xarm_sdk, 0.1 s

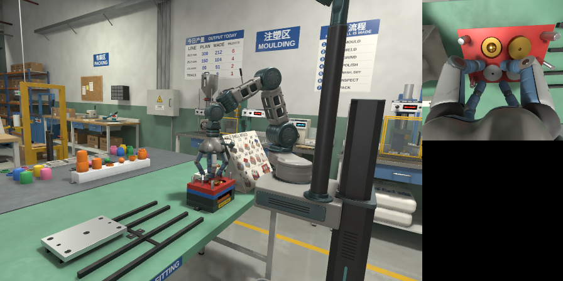R 377 133 920, 0 0 -100, 74 68 0, 50, tips 0 -34 157, 34 0 157, 0 34 157, -34 0 157. Base. Camera -150 972 1207, 53 -83 -15, -84 -54 5
arm.set_servo_cartesian([377.4, 133.4, 920.2, 179.8, 0.0, 132.6])
arm.set_gripper_position(262)
arm.move_thumb(0.0, -34.2, 157.0)
arm.move_index(33.8, 0.0, 157.0)
arm.move_middle(0.0, 34.3, 156.9)
arm.move_ring(-34.4, 0.0, 157.5)
base.move(0.0, 0.0, 0.0)

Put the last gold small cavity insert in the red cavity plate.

arm.set_servo_cartesian([383.0, 129.7, 953.9, 179.8, 0.0, 132.6])
arm.set_gripper_position(268)
arm.move_thumb(0.0, -34.5, 157.1)
arm.move_index(34.3, 0.0, 157.2)
arm.move_middle(0.0, 34.4, 156.9)
arm.move_ring(-35.3, 0.0, 157.3)
